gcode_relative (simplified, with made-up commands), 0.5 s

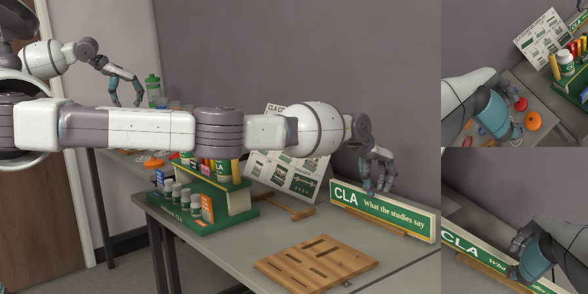R 993 -439 107, 0 0 -100, 100 0 0, 30, tips 21 33 153, 34 83 154, 9 84 154. L 594 457 332, 0 0 -100, -97 25 0, 48, tips 22 -23 153, 34 -92 155, 9 -92 154. Base. Camera -135 -1506 744, 47 83 -29, 85 -52 -10

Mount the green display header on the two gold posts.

T1 G91 G1 X0.0 Y-0.3 Z-21.3 A0.0 B0.0 C0.0 S30.2
T2 G91 G1 X0.0 Y0.0 Z0.0 A0.0 B0.0 C0.0 S48.8
